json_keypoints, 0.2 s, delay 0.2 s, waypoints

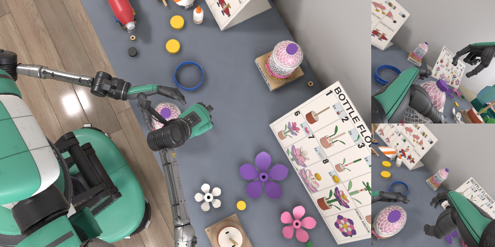R 496 -109 227, -1 0 -100, 99 14 -1, 52, tips 15 14 124, 24 80 125, 6 81 125, -10 40 66, -21 39 60. L 454 -33 129, 9 -98 -18, -99 -7 -10, 96, tips 15 16 121, 21 -110 122, 4 -110 123, -13 -111 119, -28 -106 101. Base. Camera 360 -287 1370, 10 16 -98, 84 -54 0
{"right": {"points": [497.5, -109.0, 347.3, 460.4, -114.3, 227.8, 531.3, -104.4, 226.8], "thumb": [15.0, 13.6, 124.1], "index": [24.0, 79.9, 125.5], "middle": [6.2, 80.5, 125.5], "ring": [-9.9, 40.3, 66.2], "little": [-21.5, 38.8, 59.7]}, "left": {"points": [443.4, 84.6, 150.1, 396.3, -37.2, 123.2, 511.5, -28.9, 134.5], "thumb": [14.9, 16.5, 120.8], "index": [21.0, -110.1, 121.7], "middle": [4.1, -110.4, 123.2], "ring": [-12.7, -111.2, 119.5], "little": [-27.7, -105.9, 101.2]}, "base": [0.0, 0.0, 0.000]}

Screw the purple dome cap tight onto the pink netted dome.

{"right": {"points": [514.6, -141.7, 355.3, 478.9, -153.2, 235.7, 547.2, -130.4, 234.8], "thumb": [15.2, 13.7, 124.1], "index": [24.0, 79.8, 125.5], "middle": [6.3, 81.2, 125.5], "ring": [-9.9, 40.4, 65.6], "little": [-21.3, 38.8, 59.8]}, "left": {"points": [443.5, 85.6, 149.6, 396.4, -36.2, 122.8, 511.6, -27.9, 134.0], "thumb": [14.9, 15.8, 120.3], "index": [20.9, -110.1, 121.7], "middle": [4.4, -110.4, 122.6], "ring": [-12.0, -111.6, 119.3], "little": [-28.3, -107.8, 99.8]}, "base": [-0.1, 0.2, 0.000]}
